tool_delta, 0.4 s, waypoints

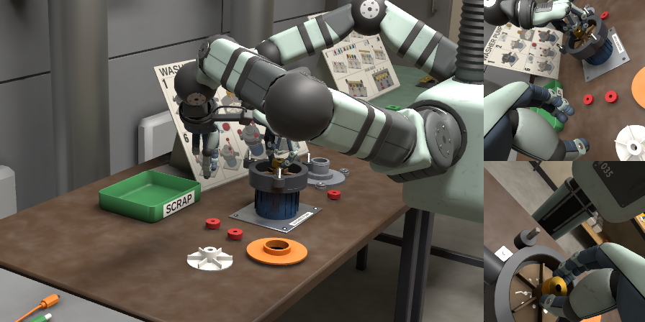R 95 522 1586, 1 100 0, 79 -1 -61, 22, tips 15 22 105, 20 56 105, 6 56 106, -8 35 47. L -44 467 1359, 0 100 0, -7 0 -100, 31, tips 13 -18 104, 20 -61 105, 5 -61 105, -8 -34 55. Base. Camera 643, 1 32 95, 100 -3 0

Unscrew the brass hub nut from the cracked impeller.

R499501499500500601505t499496500i500504500m500504500r500499501 L500499500t500500500i500500500m500500500r500500500 B500500500
